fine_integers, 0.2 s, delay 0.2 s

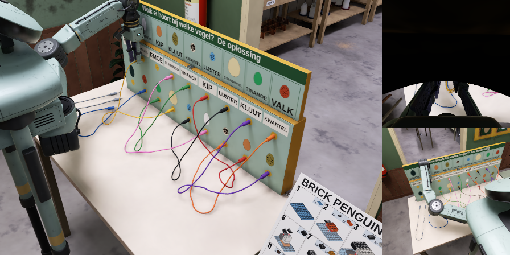R 711 313 228, 5 1 -100, 2 -100 -1, 26. Base. Camera -58 -990 922, 52 63 -58, 77 -64 0
71113,31297,22816,-31347,-267,-828,2569,0,0,0

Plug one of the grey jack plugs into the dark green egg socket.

69254,34739,22789,-31421,435,-976,2570,17,4,-3
